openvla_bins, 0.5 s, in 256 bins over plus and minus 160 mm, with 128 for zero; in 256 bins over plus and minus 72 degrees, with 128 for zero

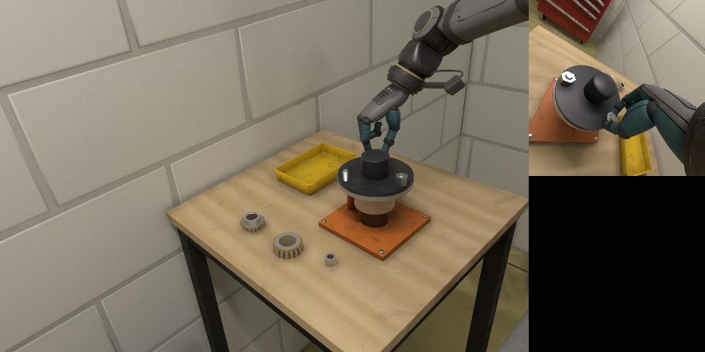R 203 -47 767, 12 85 51, -98 20 -9, 4, tips 13 27 104, 15 50 105, 6 37 54. Base. Camera 504, -12 -85 -51

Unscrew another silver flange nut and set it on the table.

128 128 128 124 104 114 0 127 112 135 127 143 135 128 128 127 128 128 128
